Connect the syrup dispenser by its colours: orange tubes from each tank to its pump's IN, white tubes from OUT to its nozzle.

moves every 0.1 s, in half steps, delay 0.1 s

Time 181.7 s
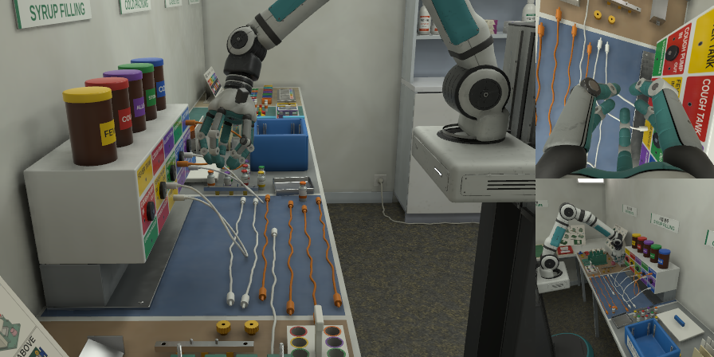C519 R477579515483591461420511560033t500476647i523493646m514520647r486520647l477492647e574470544

R514530382543460501500
R514550393540466501500
R513572409534472499500
R509594435521480495500
R504606463510490490500
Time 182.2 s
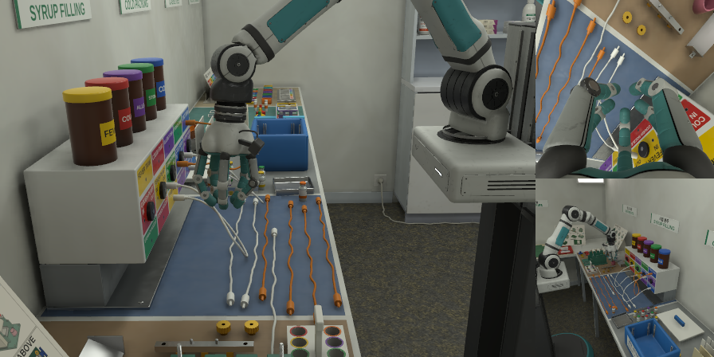C519 R480594486492599493405495532033t500476647i523493646m514520647r486520647l477492647e564481525

R502590486504496490500
R503562497502500491500
R503528503
hold
hold
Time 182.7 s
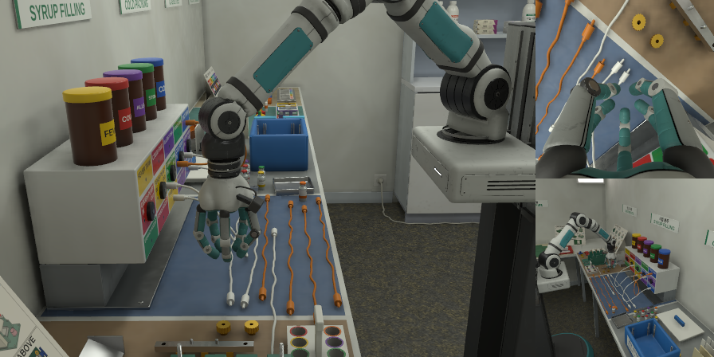C519 R481612483500600497404501529033t500476647i523493646m514520647r486520647l477492647e556489521

hold
hold
R501498501
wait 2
R497528503500498500500
R493558502500496500500
